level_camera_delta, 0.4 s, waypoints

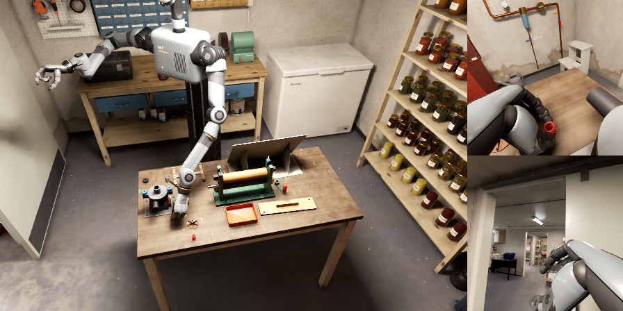R -903 732 1327, -27 57 -78, -80 -58 -15, 23, tips 17 19 124, 26 73 125, 6 44 75, -13 40 66. L -292 1256 952, -40 92 -1, -17 -6 98, 4, tips 16 -31 123, 25 -60 125, 6 -44 66, -13 -41 59. Base. Camera 1288, 1 66 75, 100 -1 0

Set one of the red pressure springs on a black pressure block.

R500500500500500500499t500500500i500500500m500500500r500500499 L500457500500500500496t501493498i499507498m500500498r500500500 B500500500
